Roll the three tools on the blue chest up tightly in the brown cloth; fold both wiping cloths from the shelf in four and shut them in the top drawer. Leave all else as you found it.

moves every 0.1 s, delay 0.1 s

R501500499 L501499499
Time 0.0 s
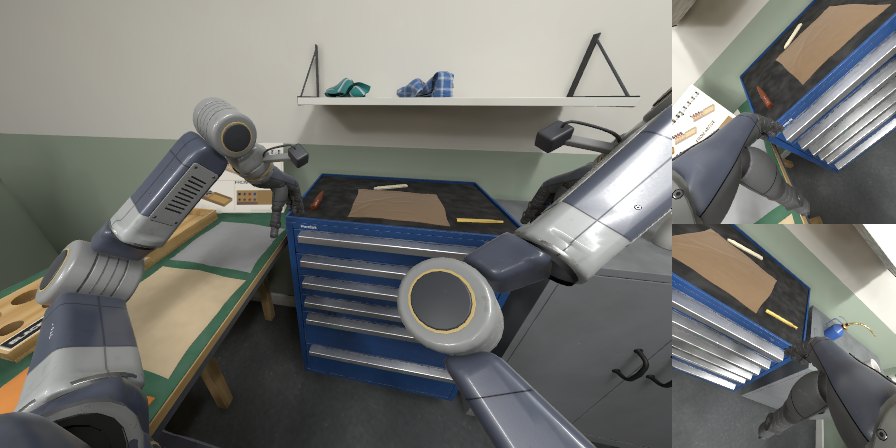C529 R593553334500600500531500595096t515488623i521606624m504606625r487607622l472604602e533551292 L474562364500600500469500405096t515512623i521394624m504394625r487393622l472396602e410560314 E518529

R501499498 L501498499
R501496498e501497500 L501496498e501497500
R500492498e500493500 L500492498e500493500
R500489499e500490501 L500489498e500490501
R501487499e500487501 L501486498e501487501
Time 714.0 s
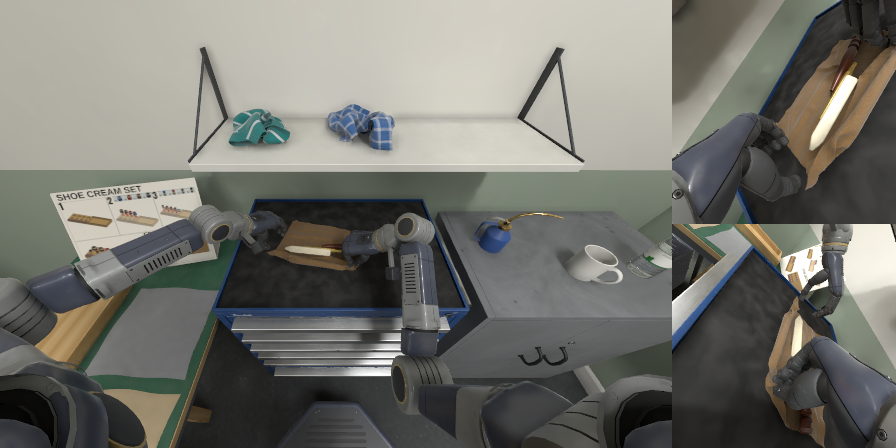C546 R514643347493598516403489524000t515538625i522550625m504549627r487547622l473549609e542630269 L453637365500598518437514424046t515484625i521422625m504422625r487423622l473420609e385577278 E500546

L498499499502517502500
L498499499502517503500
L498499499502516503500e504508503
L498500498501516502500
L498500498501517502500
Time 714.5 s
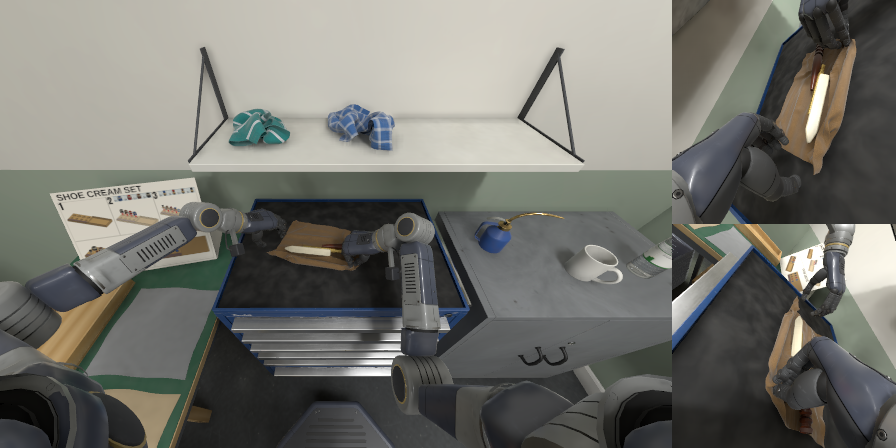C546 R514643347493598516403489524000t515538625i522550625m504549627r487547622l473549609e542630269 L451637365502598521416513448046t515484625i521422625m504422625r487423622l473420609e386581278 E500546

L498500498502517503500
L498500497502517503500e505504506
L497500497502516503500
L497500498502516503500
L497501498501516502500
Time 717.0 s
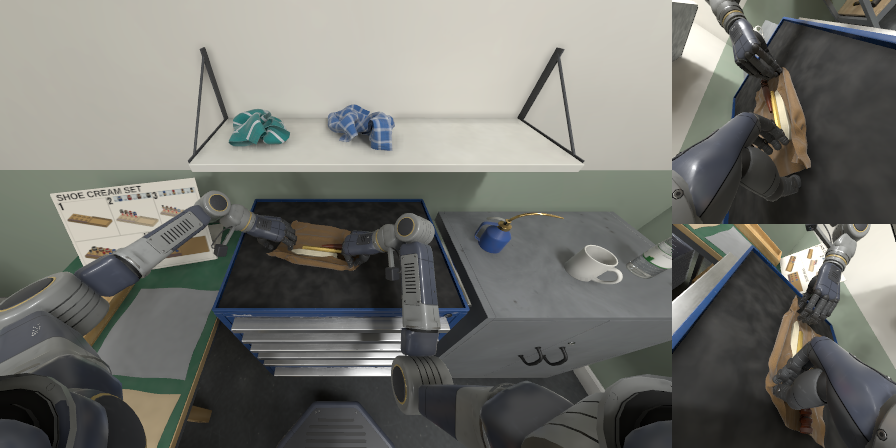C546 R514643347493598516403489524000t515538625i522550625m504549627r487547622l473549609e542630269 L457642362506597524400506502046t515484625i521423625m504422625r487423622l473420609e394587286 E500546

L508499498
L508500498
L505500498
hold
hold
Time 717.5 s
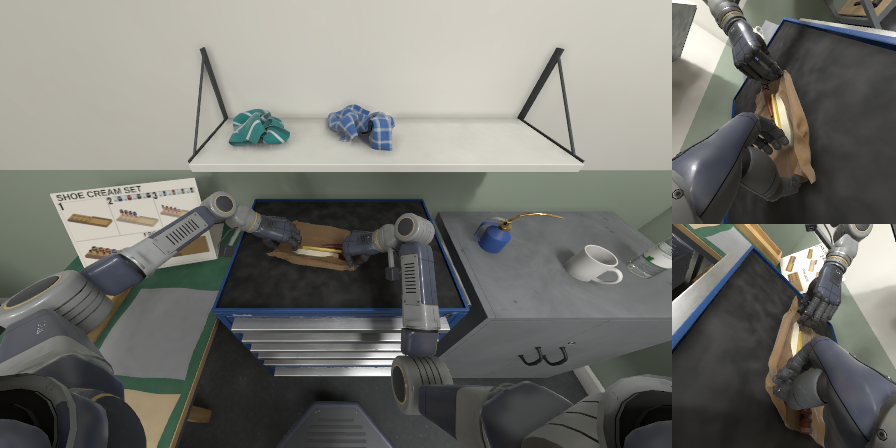C546 R514643347493598516403489524000t515538625i522550625m504549627r487547622l473549609e542631269 L460642362506597524400506502046t515484625i521423625m504422625r487423622l473420609e394587286 E500546

hold
R500499499 L498494502i501500501
Rt502512496i499497499m500500498r500506501l498506501 L495489506
R500498499t501496498i500512501m500513499r499518502l498517501 L495489510
R499496499t500485499i500521500m500519500r499526501l498522500 L495493512e505492510
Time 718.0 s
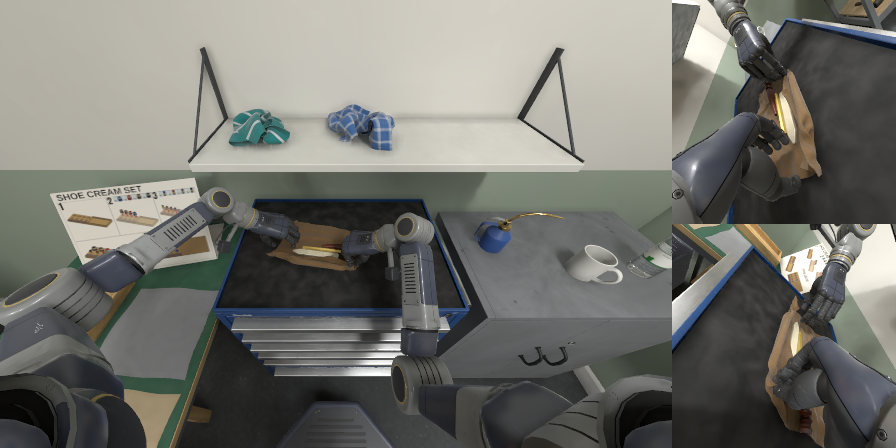C546 R514642347493598516403489524000t515539624i522552626m504553626r487554623l471555610e542630269 L459639365506597524400506502046t515484625i521423626m504422625r487423622l473420609e395585288 E500546

R500493499t500481500i499520500m500521500r500517499l501520499 L496495513
R501491500500501500500t500485501i499515499r501510498l502511499 L497496514
R501488502499508501500t500494500i499506499m500506499l502505499e494497503 L498496515
R501487503498514501500t500499500 L499498515
R501491504498516501500 L501499514499499500500
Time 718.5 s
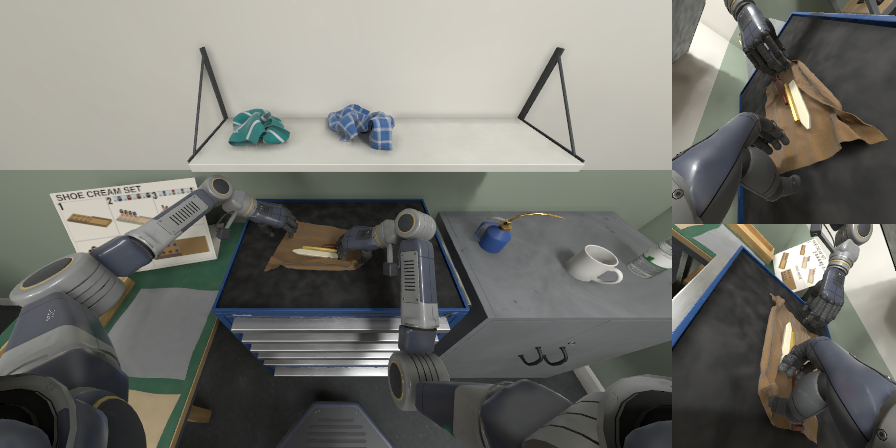C546 R513637348494599515407489535037t515521624i521573625m504573625r487573622l473574609e540630270 L457638373506597524400506502046t515484625i522423626m504422625r487423622l473420609e399583294 E500546

R501496505499517501500 L502499515498498500500
R501499505499517501500i500499500m500499500 L503499515498499501500
R501499506498517501500 L504500515498499501500
R500499506498517501500 L505501514498498500500
R500499506499517501500 L506501514499498500500
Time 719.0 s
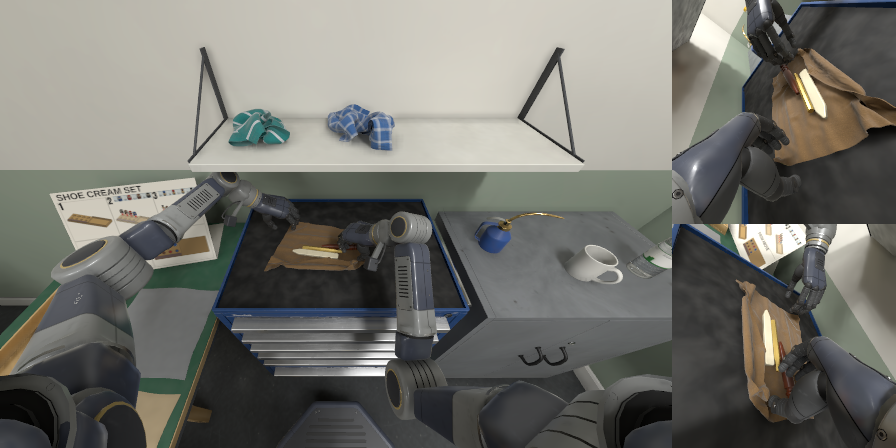C546 R514636352497599513424489564036t515521624i520572625m504572625r487573622l473575609e538630267 L458638382506598520400506498046t515484625i522423626m504422625r487423622l473420609e409582301 E500546

R500500505499517501500 L507501514499498501500
R500500505499517501500 L507502512498499501500
R500500506498517501500 L505501506
R501500507498517501500
R500500506499517501500
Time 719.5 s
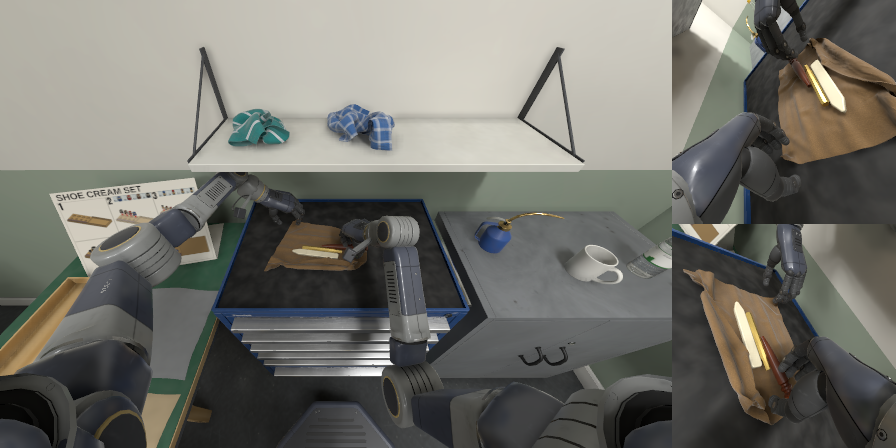C546 R513636356499599510449491586036t515521624i520572625m504572625r487573622l473575609e536630266 L460639387505598517400505497046t515484625i522423626m504422625r487423622l473420609e417580306 E500546

R500500506499517501500
R500500507498517501500
R500500508498517501500
R501501508499517501500
R501501507499517501500
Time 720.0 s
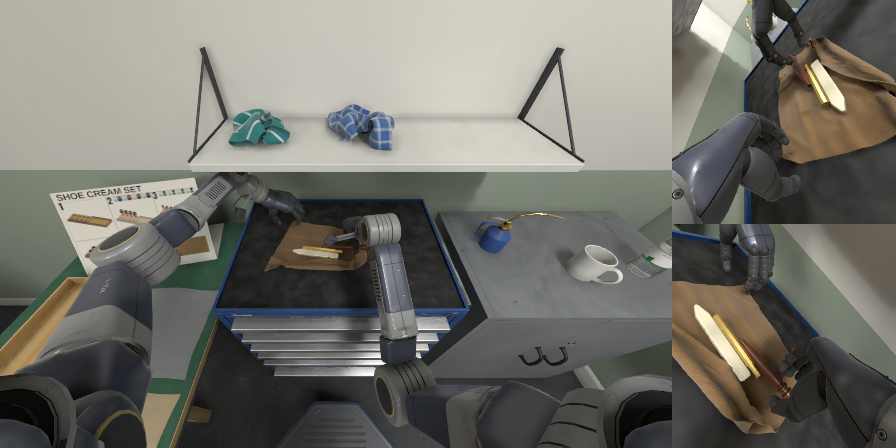C546 R513637360500600507480493598036t515521624i520572625m504572625r487573622l473575609e533629267 L460639387505598517400505497046t515484625i522423626m504422625r487423622l473420609e417580306 E500546

R500501507498516500500e487493506
R500501507498515500500
R500500504499510501500
hold
hold
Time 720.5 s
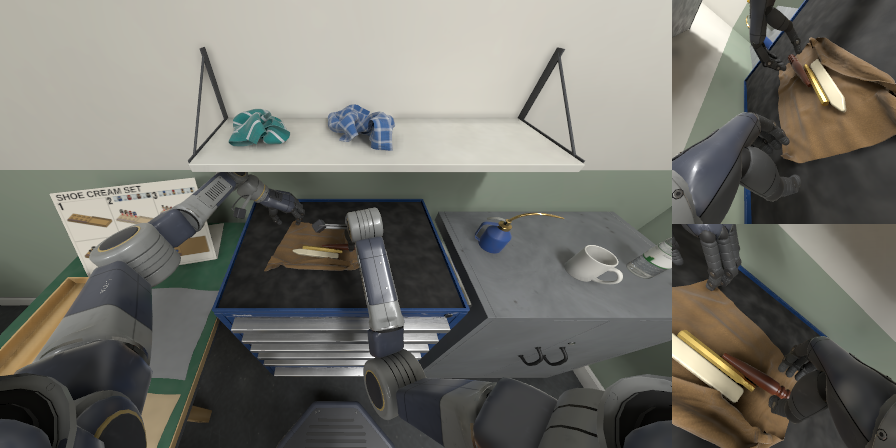C546 R513638364500600504502496600036t515521624i520572625m504572625r487573622l473575609e529627269 L460639387505598517400505497046t515484625i522423626m504422625r487423622l473420609e417580306 E500546

hold
R500503499501500500500
R499506499
R499508499
R499507499501501500500
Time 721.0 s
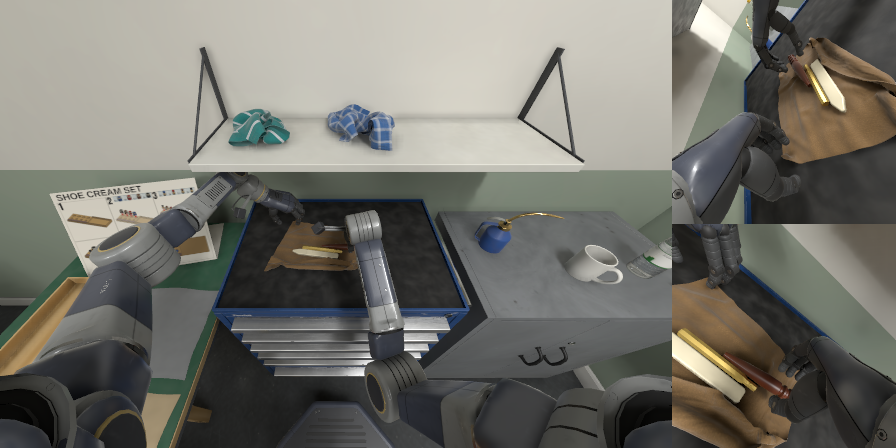C546 R513640364500600505502495600036t515521624i520572625m504572625r487573622l473575609e529627268 L460639387505598517400505497046t515484625i522423626m504422625r487423622l473420609e417580306 E500546

R500507499 L501499499
R500507499501501500500
R500504499
hold
hold
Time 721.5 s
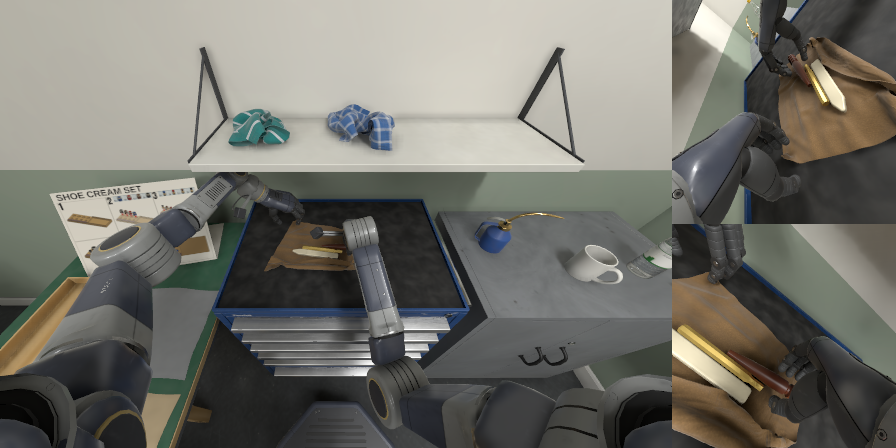C546 R512643364500600506504494600036t515521624i520572625m504572625r487573622l473575609e530628266 L460639387505598517400505497046t515484625i522423626m504422625r487423622l473420609e417580307 E500546

Rt500504500i501497500m500496500r500496500l500496500
Rt500512500i501490500m500488500r500488500l500488500
Ri500490500r500488500l500488500
Rt500510500i500490500m500495500r500495500l500495500
Rt500499500i500501500r500495500l500496500
Rt501506498i500499499m500498499l500497500
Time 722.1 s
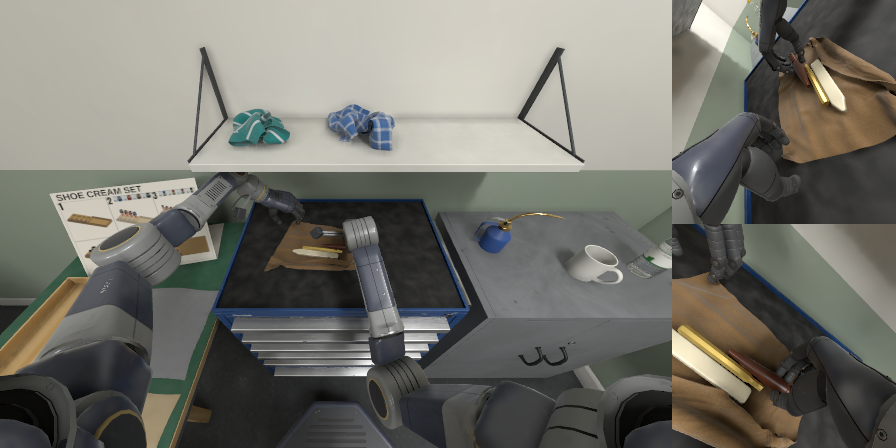C546 R512643364500600506504494600020t515529625i521563626m504563626r487562622l472564609e530628267 L460639387505598517400505497046t515484625i522423626m504422625r487423622l473420609e417580307 E500546

Rt501513495i499496498m500496498
Rt501518494i499492498m500495498
Rr501497499
Ri500490497m501495498l500499500
hold
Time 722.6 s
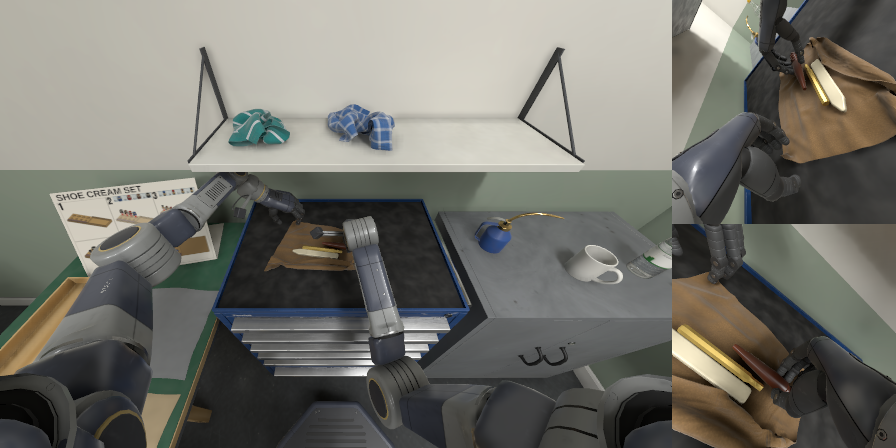C546 R512643364500600506504494600017t516531624i521564625m504562625r488560622l472560609e530628266 L460639387505598517400505497046t515484625i522423626m504422625r487423622l473420609e417580307 E500546

hold
R500494501t499515495
R498489503
R494490505
R491494506
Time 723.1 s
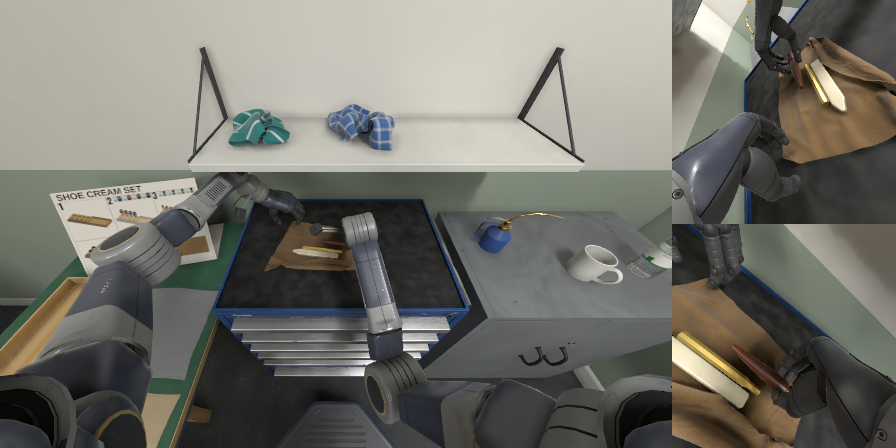C546 R511640365500600506504494600017t516531624i521564625m504562625r488560622l472560609e528627269 L460639387505598517400505497046t515484625i522423626m504422625r487423622l473420609e417580307 E500546

R489496505
R488498504
R487498504
R488498503
R488498503
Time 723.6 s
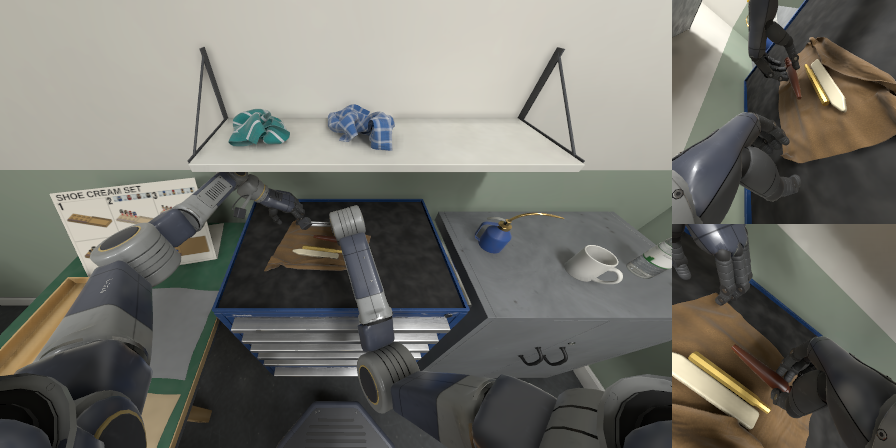C546 R504639368500600506504494600017t516531624i521564625m504562625r488560622l472560609e525624272 L460639387505598517400505497046t515484625i522423626m504422625r487423622l473420609e417580307 E500546

R487499503
R487500502500502500500
R487500501
R487500501501502500500
R488501502501503500500
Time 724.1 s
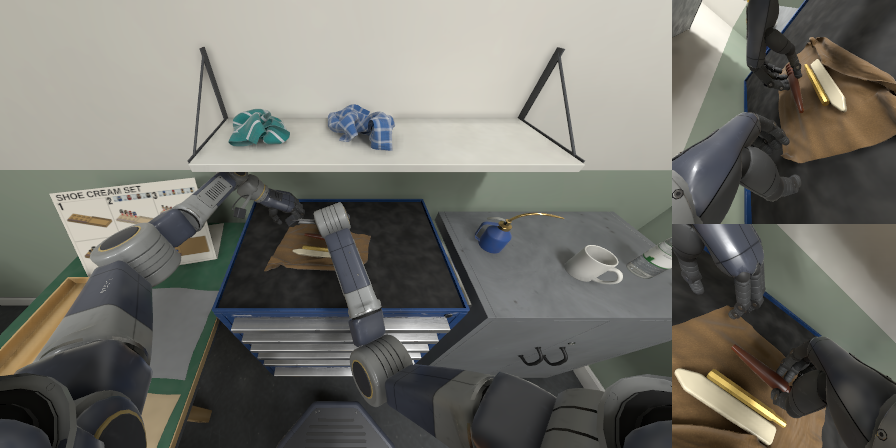C546 R496639370501600507506493600017t516531624i521564625m504562625r488560622l472560609e522621274 L460639387505598517400505497046t515484625i522423626m504422625r487423622l473420609e417580306 E500546

R488502501500503500500 L501499498
R488503501
R490506501500501500500
R493508500
R497505499500501501500
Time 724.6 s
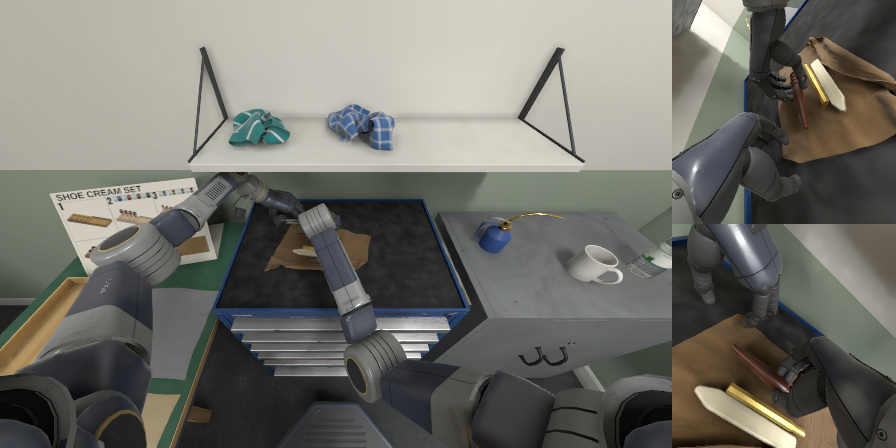C546 R490642371501600506510494599017t516531624i521564625m504562625r488560622l472560609e520619275 L460639387505598517400505497046t515484625i522423626m504422625r487423622l473420609e417580306 E500546

hold
Rt498515496
hold
Rt498511497i500493498m500496499
R501499500t500504499i500498500m500499500r500499500
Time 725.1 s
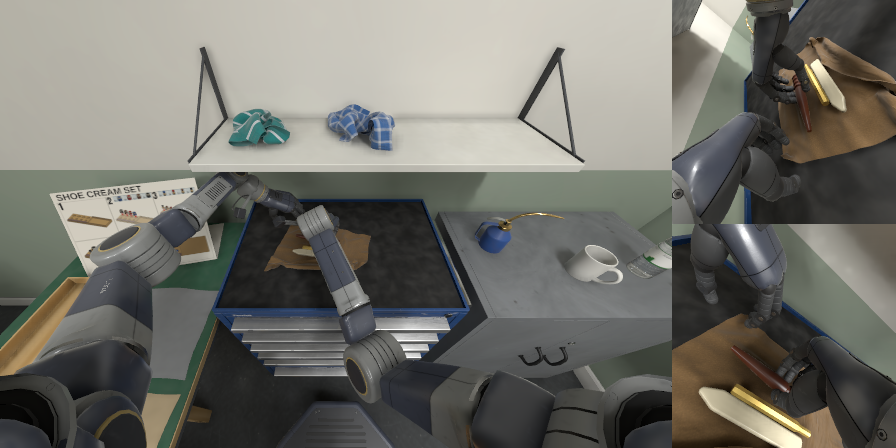C546 R489643371500600506510494599018t515530624i521563625m504562625r488560622l472560609e520619275 L460639387505598517400505497046t515484625i522423626m504422625r487423622l473420609e417580306 E500546

Rt501500500i500501500m500501500r500501500l500501500
R501498500t501498500i500503500m500502500r500502500l500503500
R501496500t500497500i500504500m500504500r500504500l500504500
R502492499t500496500i500504500m500505500r500505500l500505500
R502490498i500502500m500505500r500505500l500504500
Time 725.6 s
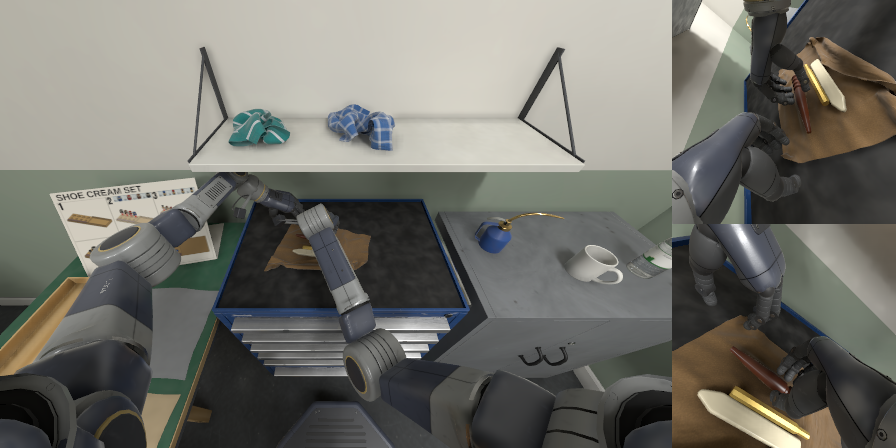C546 R490641372500600506511494599025t516527624i521568625m504566625r488564622l472564609e519619275 L460639387505598517400505497046t515484625i522423626m504422625r487423622l473420609e417580306 E500546

R501489498t500498500i500501500r500507500l500508500
R500490498t499499500i500501500m500502500l500507500
R500494498t499499500
R501498498r500501499
hold
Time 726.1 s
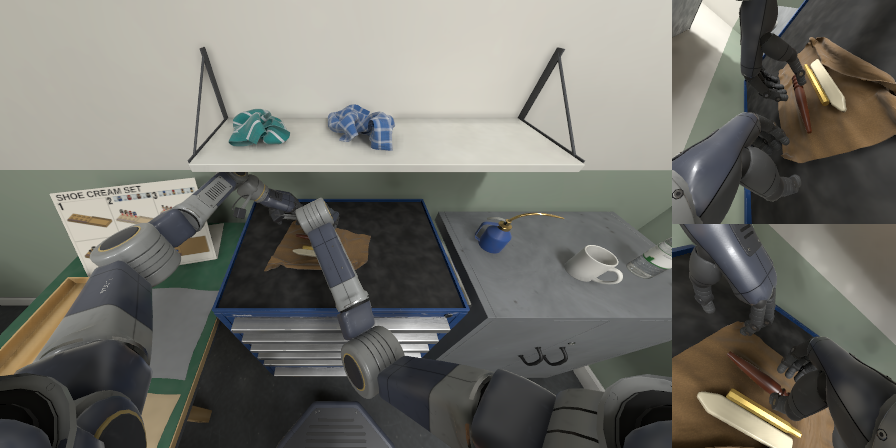C546 R489638371500600506510494599030t515524624i521569625m504570625r488570621l472572609e519618276 L460639387505598517400505497046t515484625i522423626m504422625r487423622l473420609e417580306 E500546

Rt500499500
Rt500496500i500504500m500504500r500504500l500504500
R501499498499501500500t500487500i500512500m500512500r500512500l500512500
R500498496497501500500t500480500i500520500m500520500r500515501l500520499
R500498496497501500500t500475500i500525500m500523500r500522500l500522496
R500498496497501501500t500478499i499519500m500522499r500520500l500518494
R500498496496502501500t500485499m500514500
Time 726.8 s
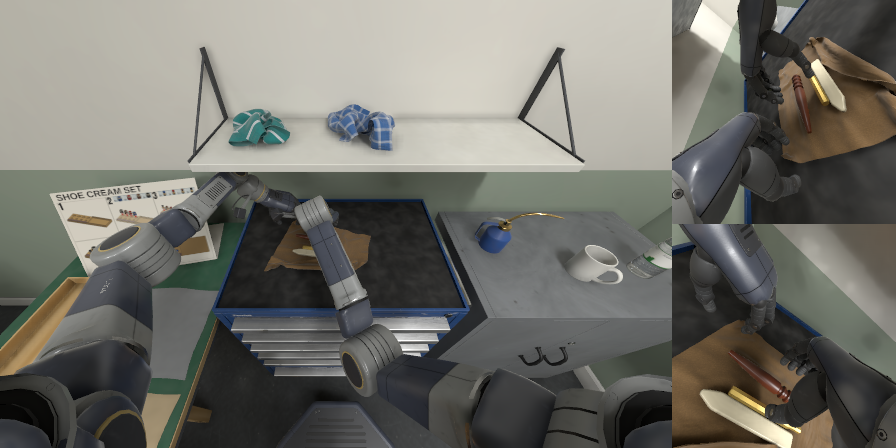C546 R489637370500600502512498599077t515501625i521594626m504593626r487591622l472595607e517617277 L460639387505598517400505497046t515484625i522423626m504422625r487423622l473420609e417580306 E500546

R500498496496502501500i500505500r500509500
R501499496497501500500i500504500r500505500
R500498496497501500500
R500498495496501501500
R500498496496501501500
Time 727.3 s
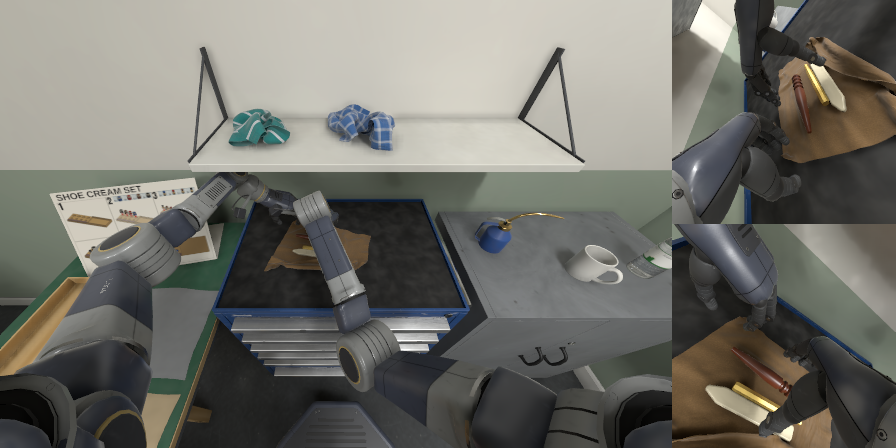C546 R488637368499600495515505599096t515490624i521602626m504603626r487604622l472602604e516614279 L460639387505598517400505497046t515484625i522423626m504422625r487423622l473420609e417580306 E500546

R500499496497502501500
R501498496497502501500
R501498496497501500500
R500498496497501500500
R500499496497502501500
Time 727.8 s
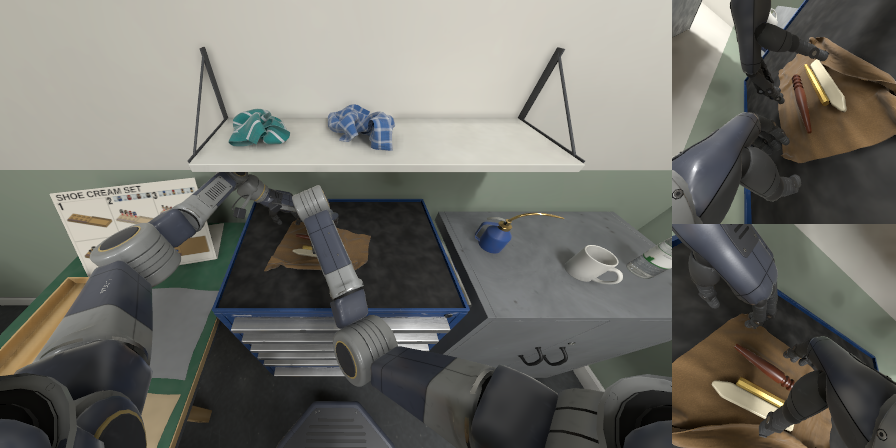C546 R488636366498599489517511598096t515490624i521601626m504603626r487604622l472602604e515612280 L460639387505598517400505497046t515484625i522423626m504422625r487423622l473420609e417580306 E500546

R500499496496501501500
hold
hold
hold
R501502498
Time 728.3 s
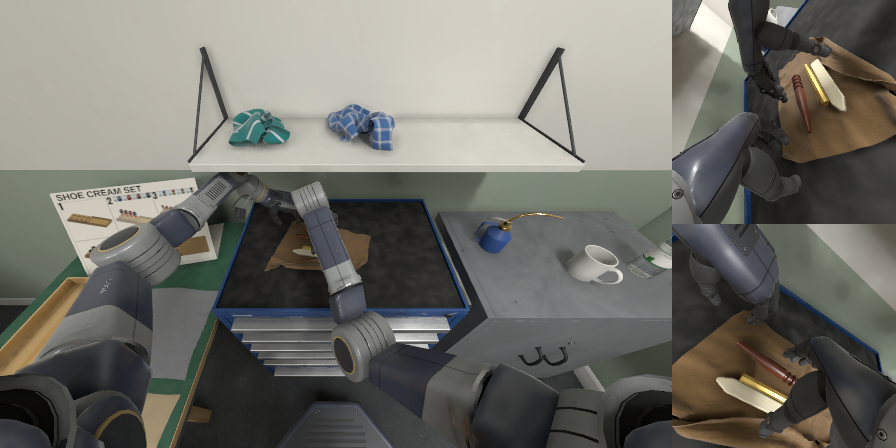C546 R488636365497599485518516597096t515490624i521601626m504603626r487604622l472602604e514611281 L460639387505598517400505497046t515484625i522423626m504422625r487423622l473420609e417580306 E500546

R501505498
R501507497
R501507496 L502499498
R500505495 L507499498
R500504494 L511499499
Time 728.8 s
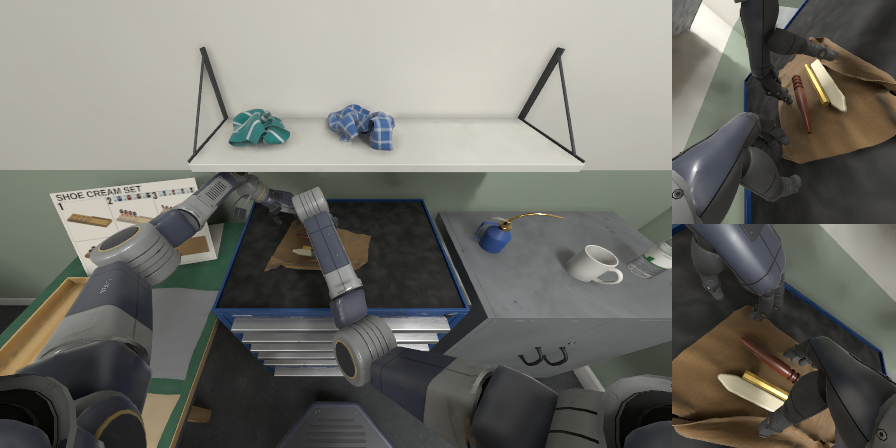C546 R487640364497599485518516597096t515490624i521601626m504603626r487604622l472602604e515613279 L461639387505598517400505497046t515484625i522423626m504422625r487423622l473420609e417580307 E500546

R500503492 L514499499
R500501491 L514500498e506498503
R499499491 L514501498
R499499491 L513500499
R500500491 L513501499
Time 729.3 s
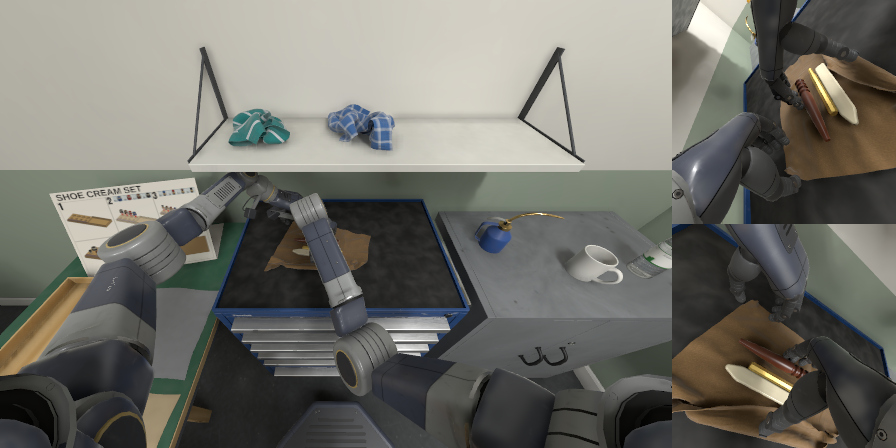C546 R487640360497599485518516597096t515490624i521601626m504603626r487604622l472602604e515615276 L468640387505598517400505497046t515484625i522423626m504422625r487423622l473420609e420580308 E500546

R500500492500501500500 L513502498
R500499495 L512504498
Re496498499 L511506497
L509508497
L507509497
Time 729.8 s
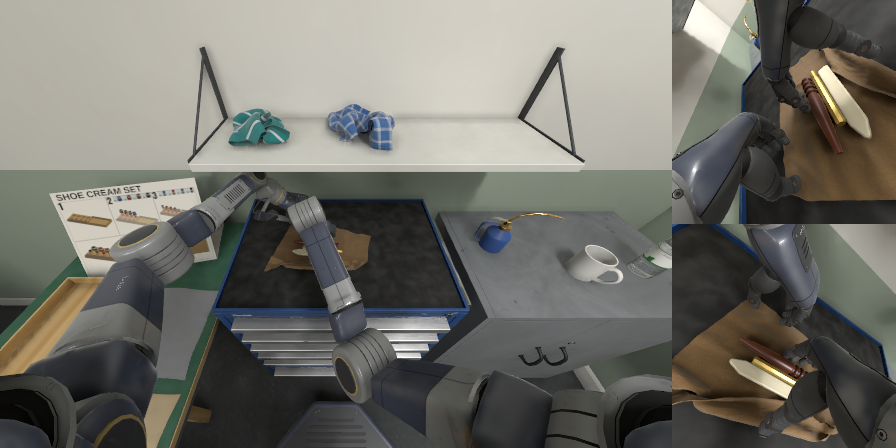C546 R486640358497599485519516597096t515490624i521602626m504603626r487604622l472602604e514616274 L474643387505598517400505497046t515484625i522423626m504422625r487423622l473420609e423582309 E500546

L504505497
hold
hold
hold
R500500497 Lt501499500
R500500494
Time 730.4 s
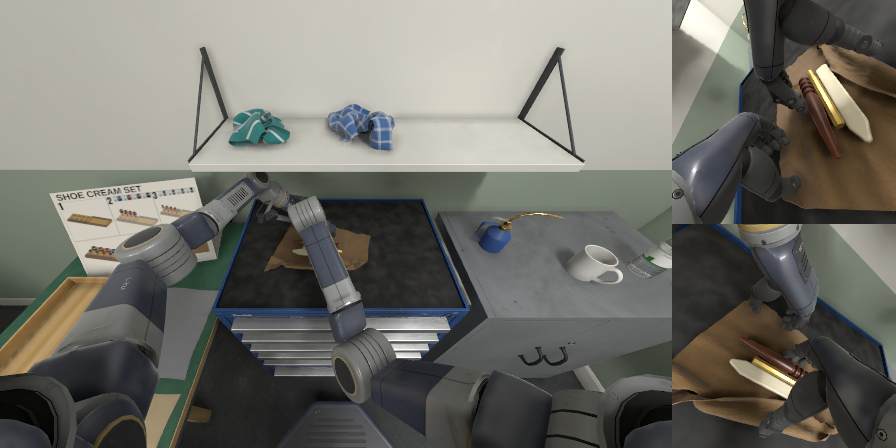C546 R486640358497599485519516597096t515490624i521602626m504603626r487604622l472602604e514616274 L475644387504598517400505497047t514484625i522423626m504422625r487423622l473420609e423583309 E500546

R500499493i501502499
R500499494i501503499
R500500494
R500500494 Lt502499500
R500500494i500502499
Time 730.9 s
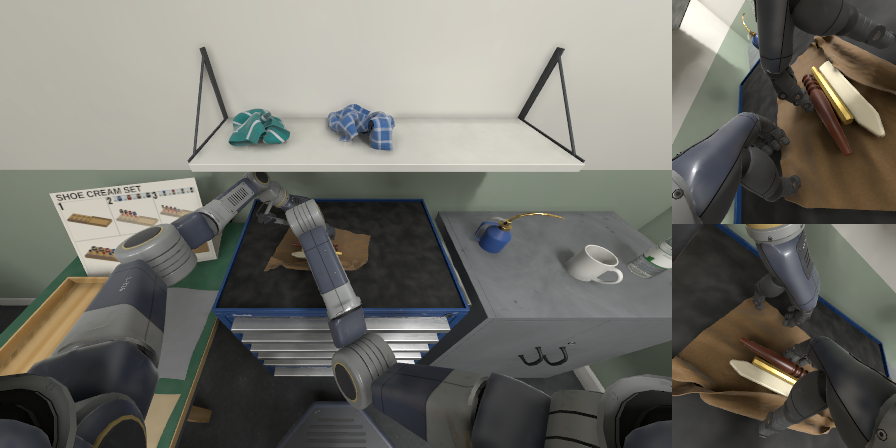C546 R486640355497599485519515597096t515490624i521603625m504604626r487604622l472602604e514617272 L475644387504598517400505497047t514484624i522423626m504422625r487423622l473420609e423583309 E500546

R500500493i500501500 Lt502498500
R500500493
R500499494
R500499494
R500500494m500500499
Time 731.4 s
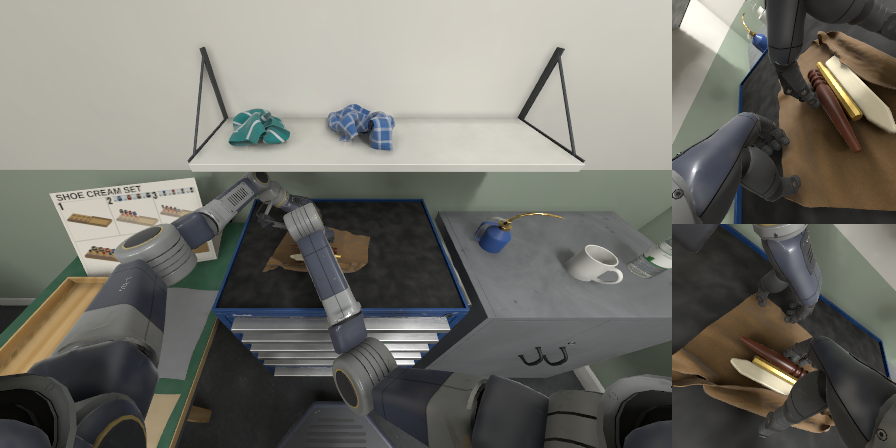C546 R485640352497599485519515597096t515490624i521603625m504604626r487604622l472602604e515619271 L475644387504598517400505497046t515484624i522423626m504422625r487423622l473420609e423583309 E500546

R501500496
hold
Rm500499500
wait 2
R501499499 L502501498500500501500
Rm499498501 L502501499500500503500t503498500
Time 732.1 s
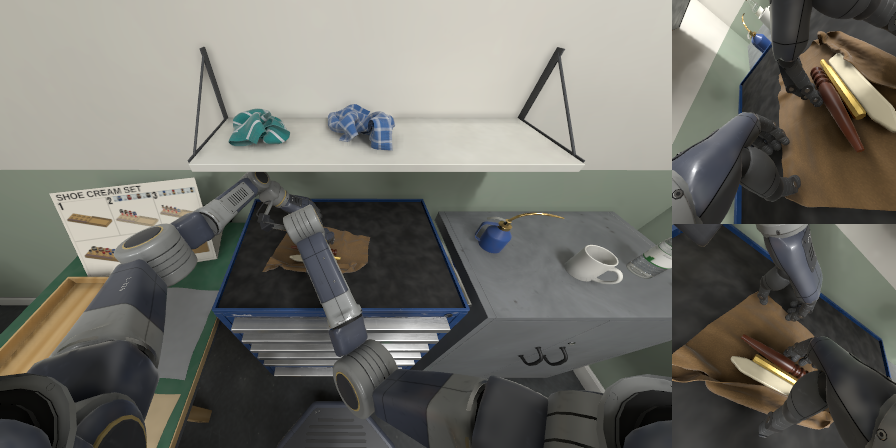C546 R485641351497599485519516597096t515490624i521604625m504604625r487604622l472602604e515619270 L475644387504598517400505497046t515484624i522423626m504422625r487423622l473420609e423583309 E500546

hold
L501501498t502498499i499500499
R500499497
R500499494500501500500
R500500493 Lt501500500
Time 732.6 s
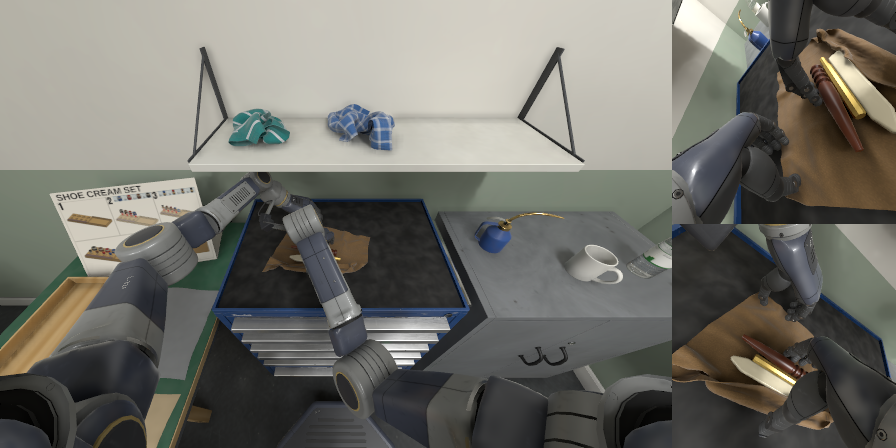C546 R485640351497599485519516597096t515490624i521604625m503603625r487604622l472602604e515619270 L475644387502598517400502497045t516483624i521423625m504422625r487423622l473420609e423582309 E500546

R500500493500501500500m501499500
R500500494500502500500
R500500494500502500500 Lt500501501
R500499494
R500499493500501500500
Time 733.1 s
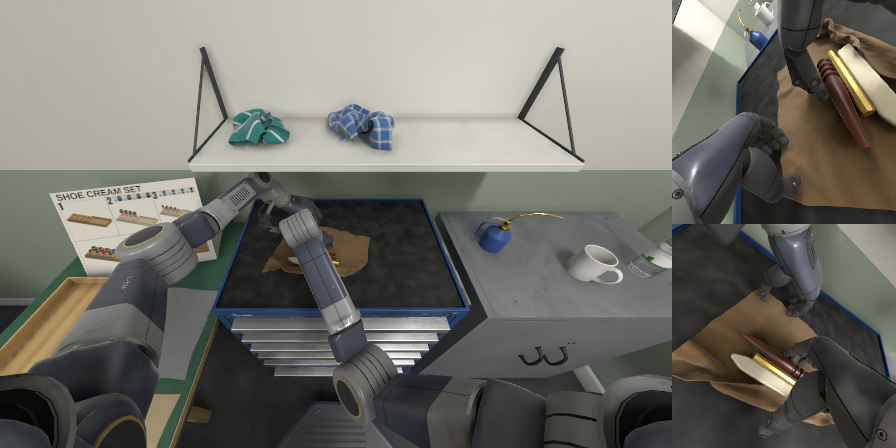C546 R484641348497599485522515596096t515490624i521604625m504603625r487604622l472602604e515620268 L475644387502598517400502497045t516483624i521423625m504422625r487423622l473420609e423582309 E500546

R500500493500502500500
R500500494
R500499494500501500500
R500499494500502500500 Lt500501501
R500500494m500500501 Lt500502501
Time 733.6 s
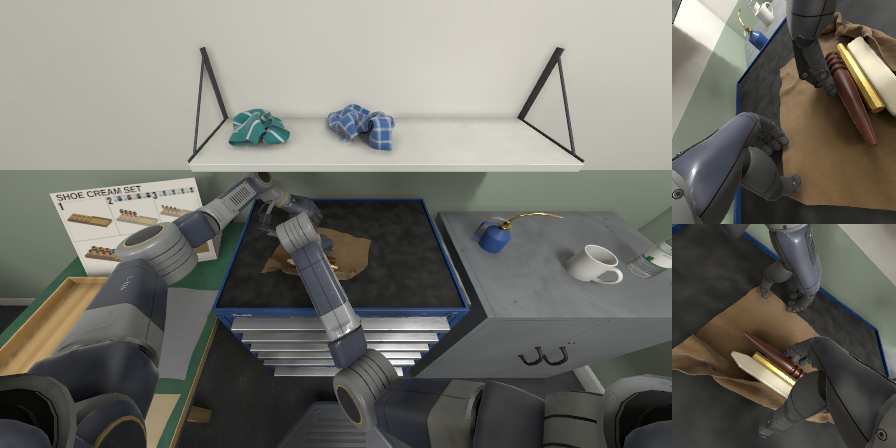C546 R484640345496599485525515596096t515490624i521604625m504603625r487604622l472602604e515621266 L475644387501598517400502497045t516483624i521423625m504422625r487423622l473420609e423582309 E500546

R499500494500501500500m499500500
Rm499500500 Lt500502500
Ri499499500m500499499
hold
Ri500499500 Lt499502500
